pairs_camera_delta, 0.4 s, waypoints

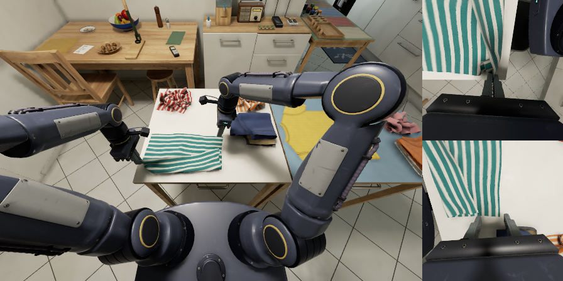R 36 -51 672, -14 55 82, 0 -83 56, 50. L -288 79 605, 8 67 73, 0 74 -68, 2. Base. Head 0 56. Camera 1441, 0 -56 -83

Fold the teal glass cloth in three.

R: position x=+0 y=+0 z=+0 grip=+1 | L: position x=+2 y=+29 z=-14 rotation rx=+14.0 ry=+0.8 rz=-0.6 grip=-1 | base forward=+0 left=+0 turn_left=+0.0
